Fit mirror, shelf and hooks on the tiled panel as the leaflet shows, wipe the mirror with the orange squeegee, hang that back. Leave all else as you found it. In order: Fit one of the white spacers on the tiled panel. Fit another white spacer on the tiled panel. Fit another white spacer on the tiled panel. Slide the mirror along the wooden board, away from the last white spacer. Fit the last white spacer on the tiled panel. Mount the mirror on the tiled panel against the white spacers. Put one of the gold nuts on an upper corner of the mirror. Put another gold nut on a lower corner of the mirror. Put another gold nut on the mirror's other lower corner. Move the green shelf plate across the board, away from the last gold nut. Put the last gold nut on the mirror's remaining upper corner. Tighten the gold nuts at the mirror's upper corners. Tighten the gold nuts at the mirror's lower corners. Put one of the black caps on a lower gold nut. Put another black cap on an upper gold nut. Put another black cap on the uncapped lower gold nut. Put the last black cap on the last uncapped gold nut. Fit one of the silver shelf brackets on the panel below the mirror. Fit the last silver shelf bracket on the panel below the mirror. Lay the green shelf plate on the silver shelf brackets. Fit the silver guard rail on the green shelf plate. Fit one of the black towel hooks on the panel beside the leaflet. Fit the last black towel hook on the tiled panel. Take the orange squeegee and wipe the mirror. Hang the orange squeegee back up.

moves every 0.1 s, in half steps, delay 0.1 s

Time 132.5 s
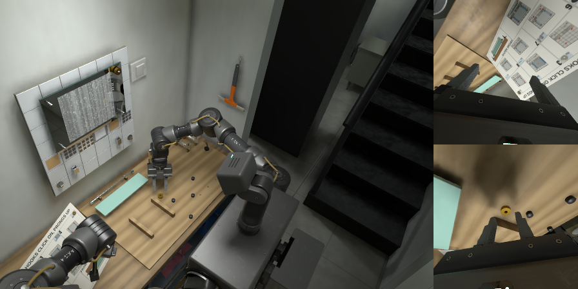C545 R469814480505595469599500517041e520717502 L425761374471590532404471495110e424672302

R504534488502500500500
hold
hold
R500498500500500500476
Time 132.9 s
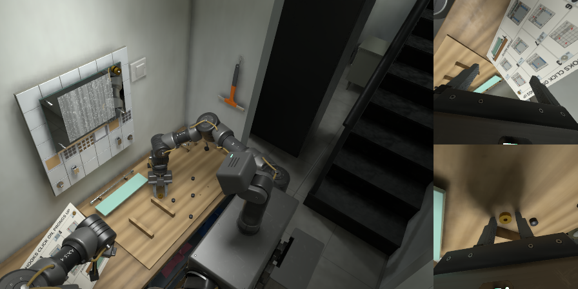C545 R469821478505595470599500517041e520722501 L425761374471590531404471495110e424672302

hold
hold
hold
hold
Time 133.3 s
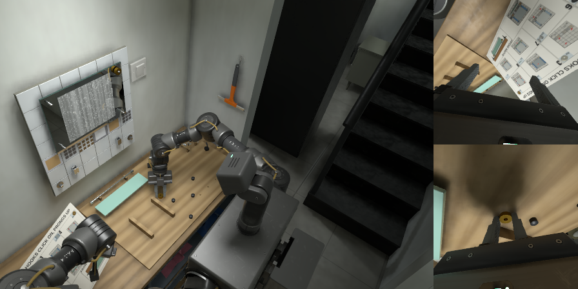C545 R469821478506595470599500517026e519722501 L425761374471590532404471495110e424672302

hold
R499474510
R496444518
R489414521500500502500
R484400516501500504500
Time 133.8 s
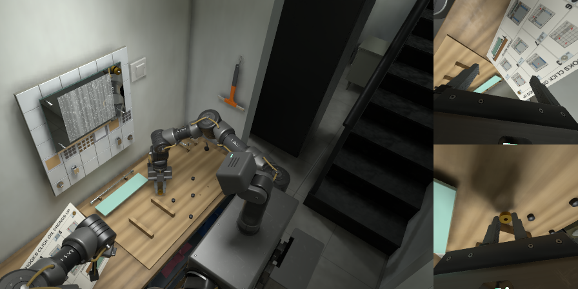C545 R469814481505595470599500517026e520719502 L425761374471590531404471495110e424672302

R468402498508498515500
R453412477514498528500
R445420462517498535500
R439420457517498537500e512452502
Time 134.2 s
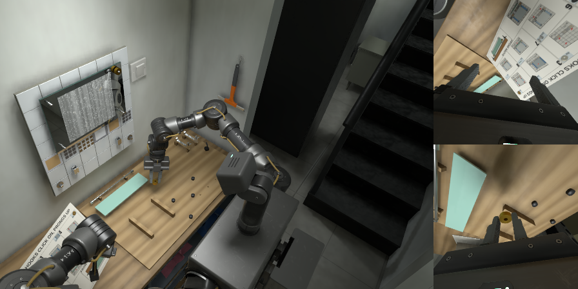C545 R461795479492597477598512518026e524707504 L425761374471590532404471495110e424672302

R439422457517496537500
R438422455519496535500
R438420455521498535500
R440418455521498535500
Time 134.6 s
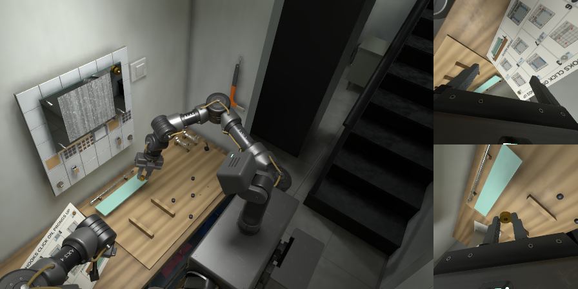C545 R449778470468594489591533524026e525698503 L425761374471590531404471495110e424672302

R440418455521498535500
R439418457522500533500
R439418457524500534500e468450455
R440416455526500534500
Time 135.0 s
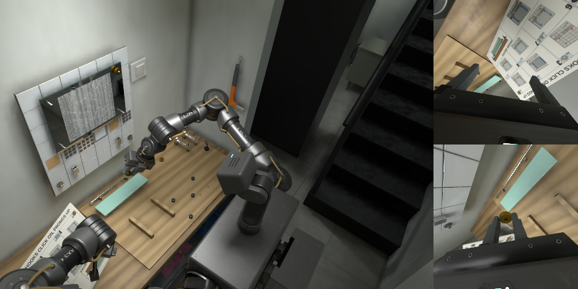C545 R436762462447584503581550531026e520690497 L425761374471590531404471495110e424672302

R441418456526500532500
R441416456524500532500
R441416456526500532500
R443414456526502532500
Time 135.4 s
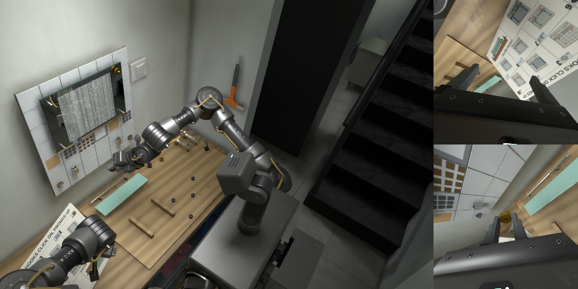C545 R424745452429569517568561541026e513680486 L425761374471590531404471495110e424672302

R443414456526502532500e464456420
R443412456528502532500
R445414456528504530500
R445414456528504530500
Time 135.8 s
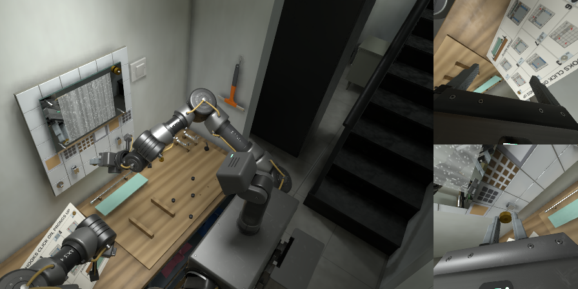C545 R412727444417547529555565552026e506671471 L425761374471590531404471495110e424672302

R453426461525504526500
R462438469519504521500
R477458479514504516500
R487474488509502509500
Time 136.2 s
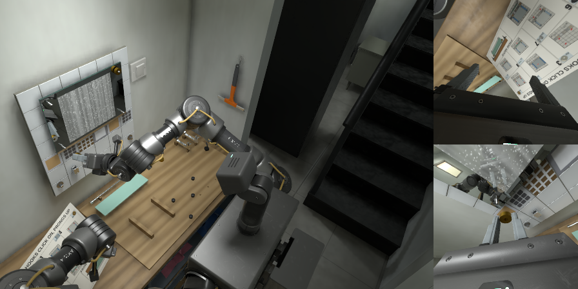C545 R403713436412528538546564561026e500668455 L425761374471590532404471495110e424672302

R494488497
hold
R500500500500500502500
hold
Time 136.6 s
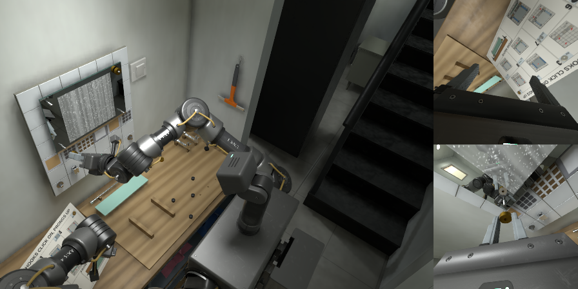C545 R401710435411524539545564563026e499667451 L425761374471590532404471495110e424672302

hold
hold
hold
R489500509
R477500517e499502504
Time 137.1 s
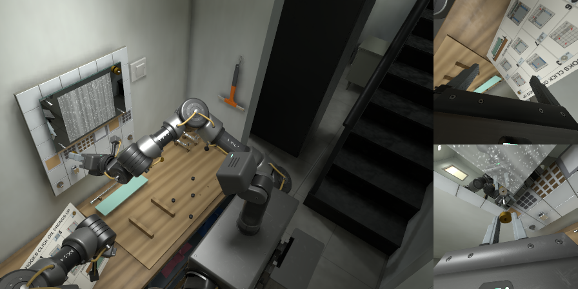C545 R401710435411523539544564563026e499667451 L425761374471590532404471495110e424672302

R473500521
R475500519
R480500513
R484500510
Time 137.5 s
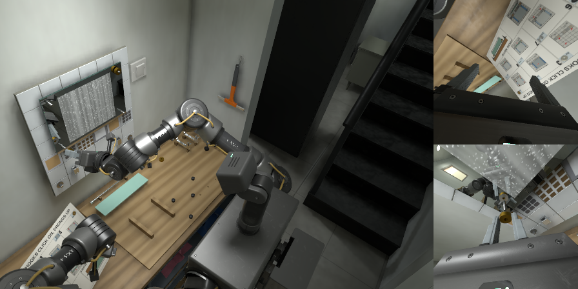C545 R396711438411523539544564562026e498668452 L425761374471590532404471495110e423672302

R491500509
R493500507500500498500
R493500505
R494500503
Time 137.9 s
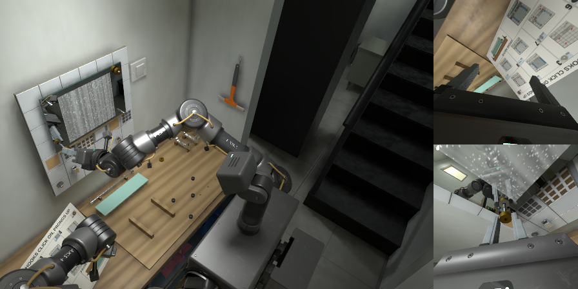C545 R394711440411524539545564563026e498669453 L425761374471590532404471495110e423672302

R494500503
R493500505
hold
hold
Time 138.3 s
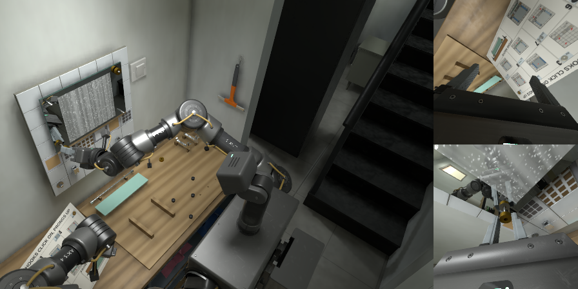C545 R392711441411524539545564563026e498670453 L425761374471590532404471495110e423672302

hold
R493498505
R489498509
R486500510
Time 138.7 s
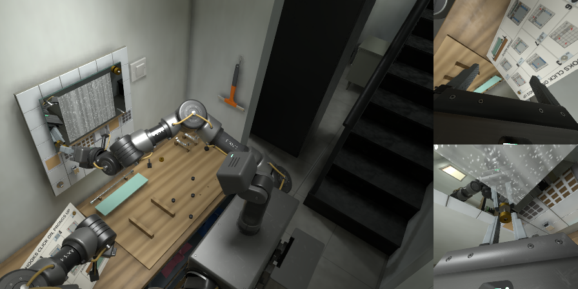C545 R391711442411524539545564563026e498670453 L425761374471590532404471495110e423672302

R486500510500500502514
R491500505500500500513
R493500505
L496502501500500498500
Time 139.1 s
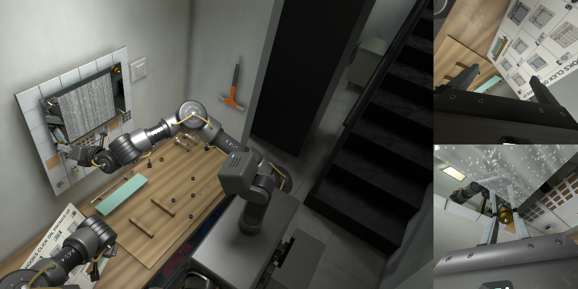C545 R390710443411524539545564562039e497671453 L426761374471590532404471495110e423672302

hold
hold
hold
hold
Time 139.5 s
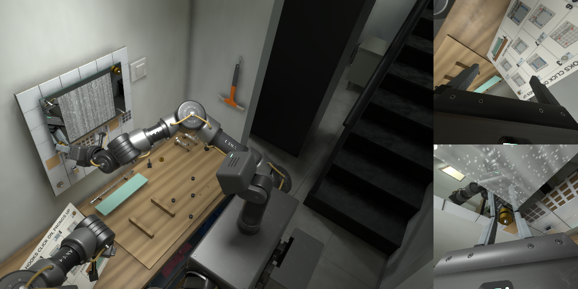C545 R389711444411524539545564562039e497671453 L425761374472591532404472495110e423672302

R516500488 L500500500
R536502477
R555504467498500502500e510482499
R566510473494500501500e512482504
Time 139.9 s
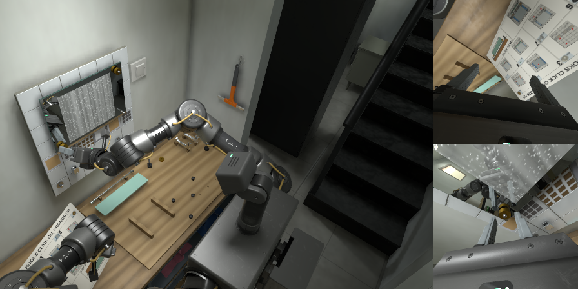C545 R394711441411524539545564562039e498670453 L425762374472591532404472495110e423672302

R562528502480502499500
R551548539468506496500
R544564565460508495500
R541568572458510494500
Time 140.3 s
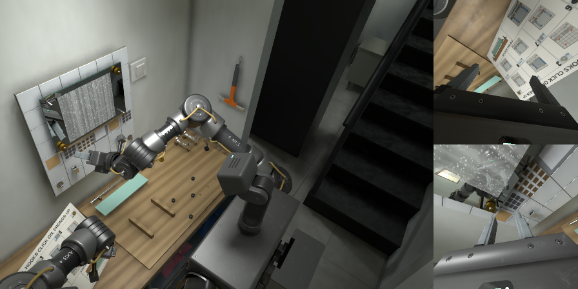C545 R406718442412531537547572551039e501670460 L425761374472590532404472495110e423672302

R541568572458510494500
R541564566460510495504e539538586
R542562564461512493500e542536578
R541564566461514493500e546540577
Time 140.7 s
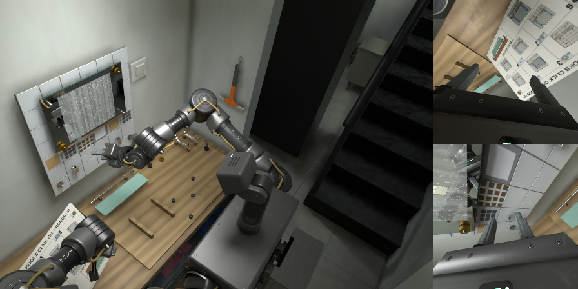C545 R414731457416544532552582525043e507677478 L425761374472590532404472495110e423672302

R541566568461514493497e548546575
R541564568463514493500e553546572
R543564568463516493500e554546566
R543564568463518491500
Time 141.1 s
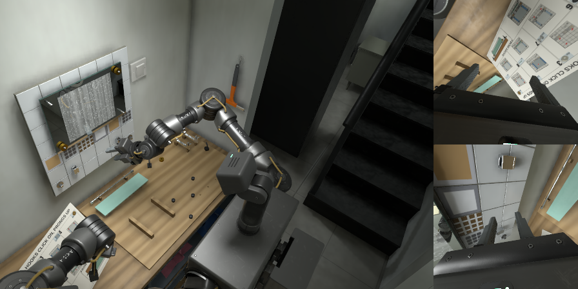C545 R422745471422556527557582497040e517686493 L425761374472591532404472495110e424672302

R543562567463518491500
R541562566465518491500
R541564566465520489500
R541564566467520489500
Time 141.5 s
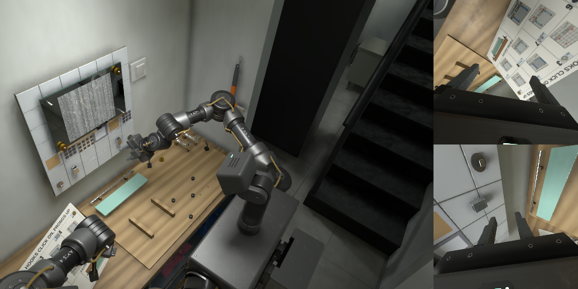C545 R431758484429567521560574468040e528696505 L425761374472590532404472495110e423672302

R543564567467522489500e548534531
R543562567467524487500
R543560567469524488500
R543562567469524488500
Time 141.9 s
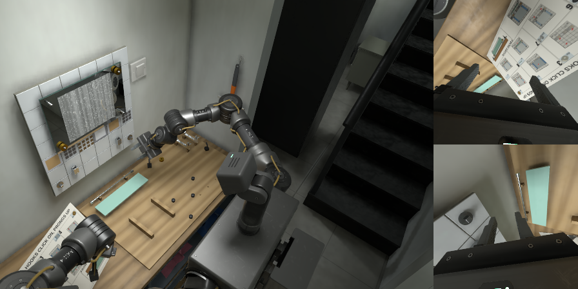C545 R440771498437577515558558443040e538704511 L425761374472591532404472495110e424672302

R543564568469524488500
R541562566472526486500
R543562567472526484500
R543560567474528484500e510520503
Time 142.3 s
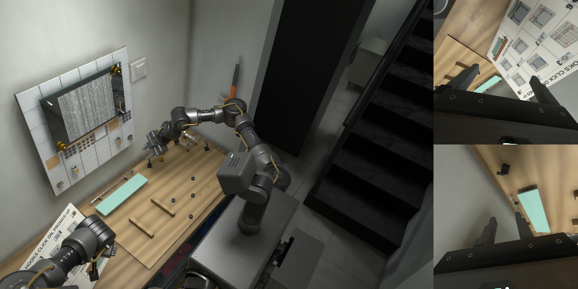C545 R449784512447584508551539423040e545711515 L425761374472590532404472495110e424672302

R543562567474528484500
R543560567476528485500
R545564567476530483500
R541560566478530483500
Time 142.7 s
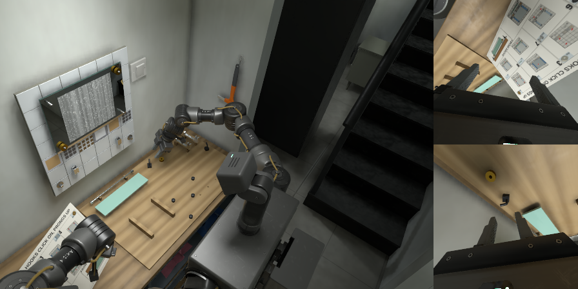C545 R458796525458591501537518409040e546716515 L425761374472590532404472495110e423672302

R537552557482526483500
R534544549486522486500
R523532536489516490500
R517522525493512493500
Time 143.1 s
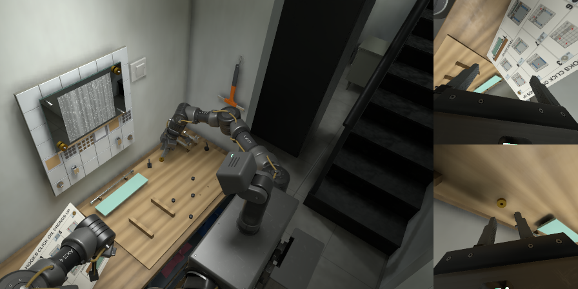C545 R465807537467594495521503402040e541721513 L425761374472591532404472495110e423672302

R508512513
hold
hold
R500498500500500500500
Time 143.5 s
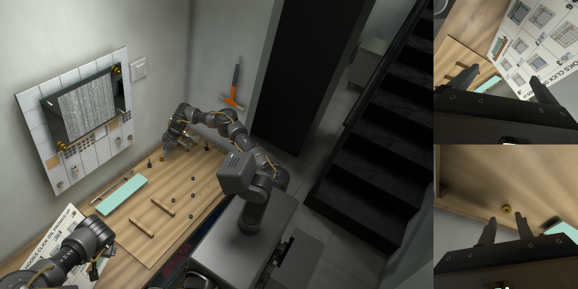C545 R467809539469595494517500402040e538723512 L425761374472591532404472495110e423672302

hold
R500500500
hold
R496512497
R489534494
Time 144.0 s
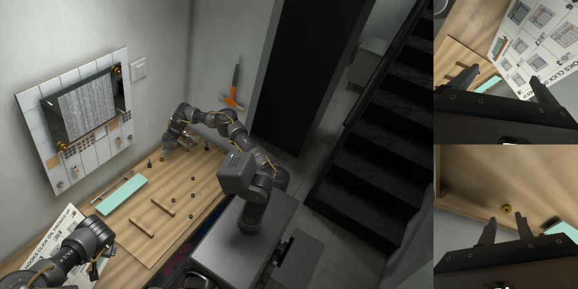C545 R467809539469595494517500402040e538723512 L425761374472591532404472495110e423672302

R483552494500502498500
R478560495
R482546496
R490524497
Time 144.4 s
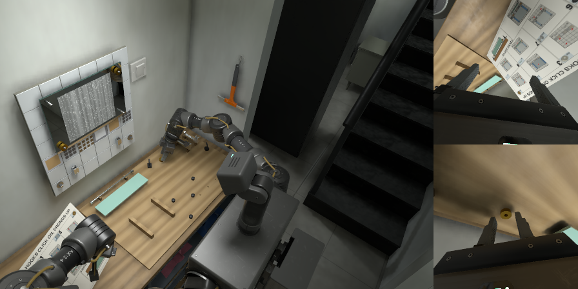C545 R463818538470595495517500401040e532729508 L425761374472590532404472495110e423672302

hold
hold
R502498500500500500476
hold
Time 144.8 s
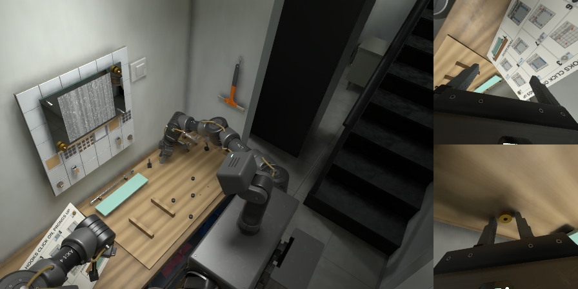C545 R462821538470595495517500401040e530732506 L425761374472590532404472495110e423672302

R500500500
hold
hold
hold
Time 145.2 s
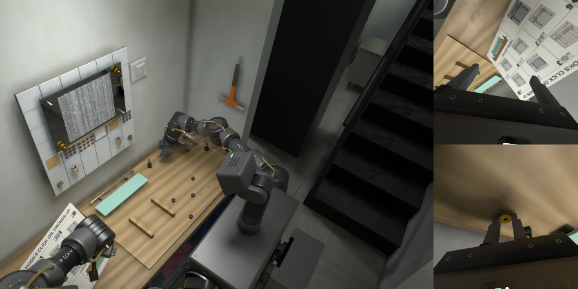C545 R462821538470595495517500401025e530732506 L425761374472591532404472495110e423672302

hold
hold
R508474501
R518444502
R524412501e554436536
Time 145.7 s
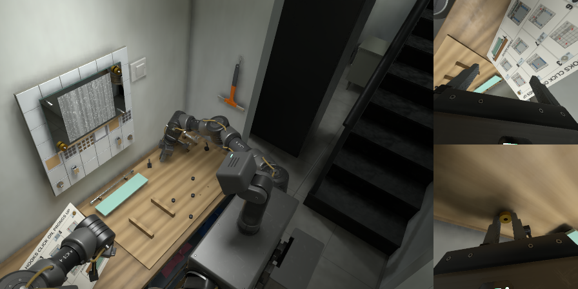C545 R463818538470595495516500401025e531731507 L425762374472591532404472495110e423672302

R523402493502498502500
R508404483506490513500
R492416473513484524500
R480424467518482531500
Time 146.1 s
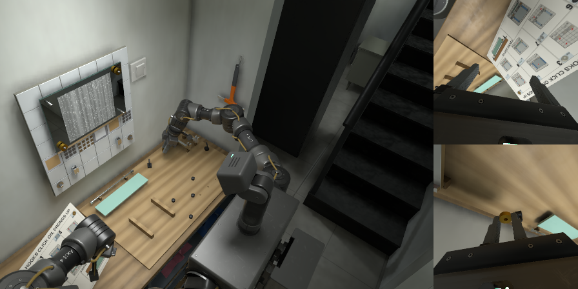C545 R466799536465593497520505402025e543719514 L425761374472590532404472495110e423672302

R477426463520482531500
R475424460520482529500
R475424458520482529500e551484511
R475426458522484529500e541486508
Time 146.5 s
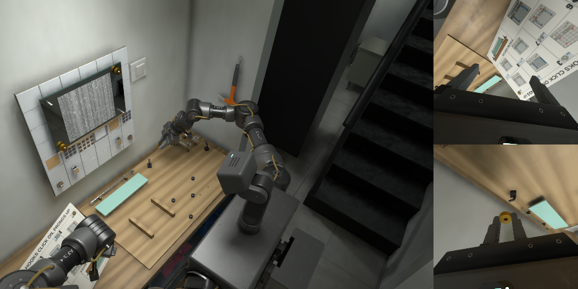C545 R461784529446584505529524407025e558715519 L425761374472591532404472495110e423672302

R475426458524486530500e540486505
R477426461524486528500
R477424461526486528500
R475422460528486528500
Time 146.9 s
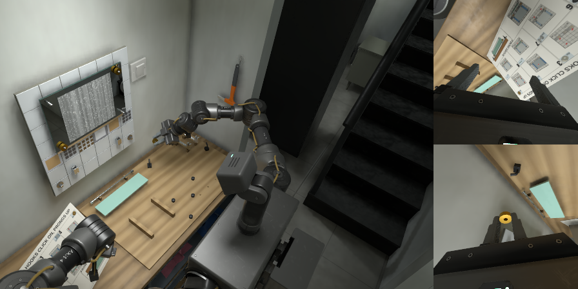C545 R457769520430570512532546417025e566712520 L425761374472591532404472495110e423672302

R475424458528488528500
R477426459529490526500
R477424459529492526500
R477422461529492526500e496490501
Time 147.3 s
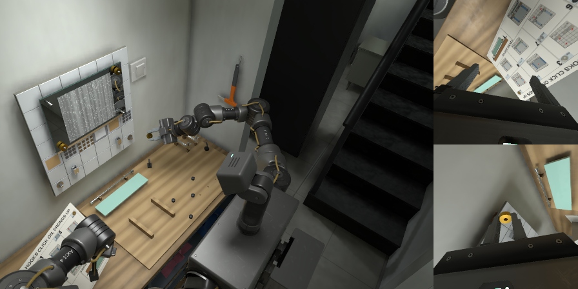C545 R452753512417552518527567431025e569712520 L425761374472591532404472495110e423672302

R477422459531494524500
R479422459533494525500
R479422459533496525500
R481424461531498524500
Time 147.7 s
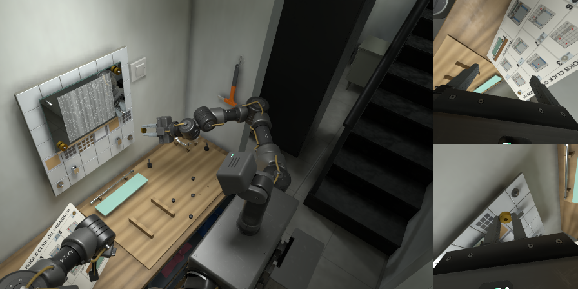C545 R447737504408532524516584449025e568710520 L425761374472591532404472495110e424672302

R479422459531500524500
R480420457533500525500e468504498
R481424459533500525500e468510498
R483432463530502520500
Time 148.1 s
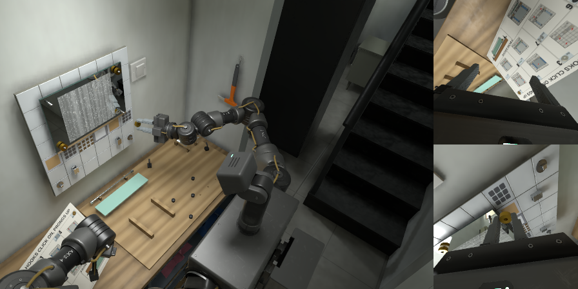C545 R443721495405510528502595470025e563711519 L425761374472590532404472495110e423672302

R488446472524502517500
R493462481516502512500
R497478490509502507500
R499488494
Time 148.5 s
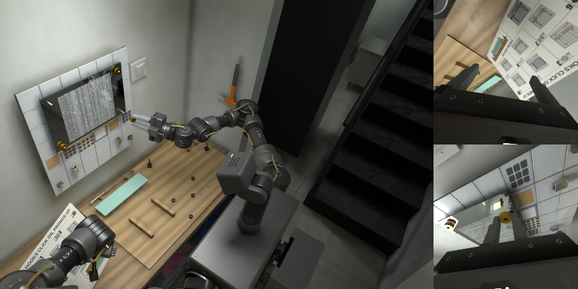C545 R441711490405497530491598484025e557713518 L425761374472591532404472495110e423672302

R498494498502500502500
hold
R500500500
hold
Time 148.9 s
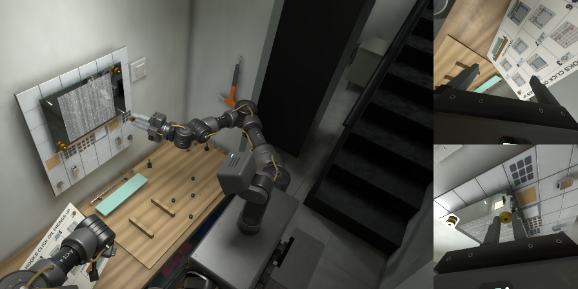C545 R441710490405495530490598486025e556714518 L425761374472591532404472495110e423672302

hold
hold
R489500509
R475500519
R471500522
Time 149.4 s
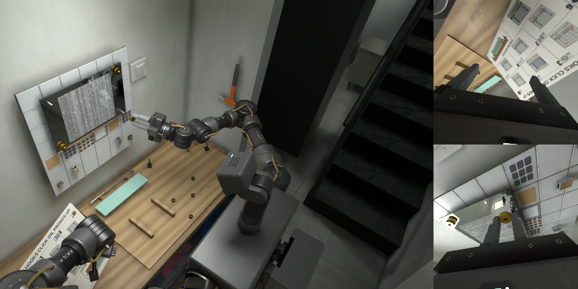C545 R440710490405495531490598486025e556714518 L425761374472590532404472495110e423672302

R473500519
R480500513
R484500510
R491498507
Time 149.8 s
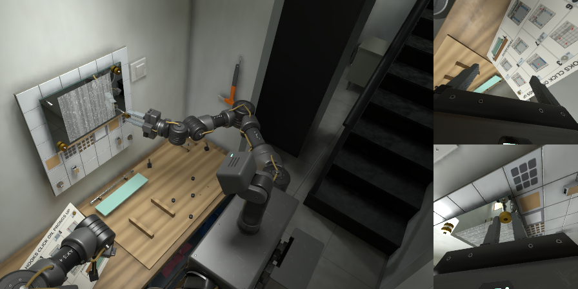C545 R434710494405495531490598486025e553714517 L425761374472591532404472495110e423672302

R493498507
R493500505
R493500505
R493500505e498494502
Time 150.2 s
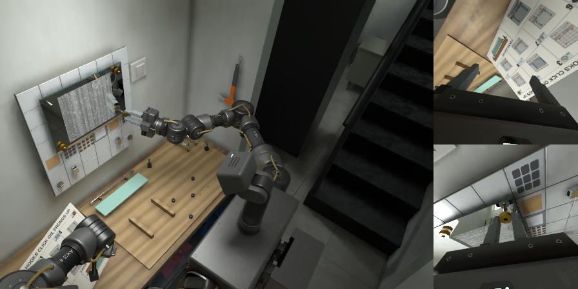C545 R432710496405495530490598486025e552715517 L425761374472590532404472495110e423672302

R493500505e498492502
hold
R497500504
hold
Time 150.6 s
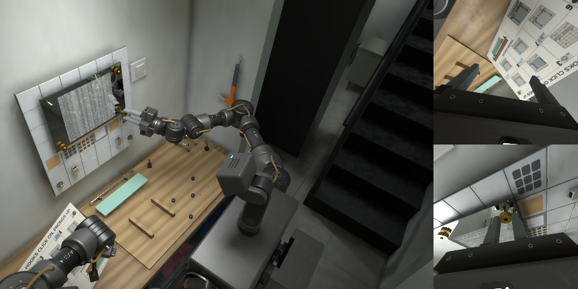C545 R431710496405495530490598486025e552714517 L425761374472590532404472495110e424672301

hold
R500500500
R498500502
R493500507
R487500508
R486500510
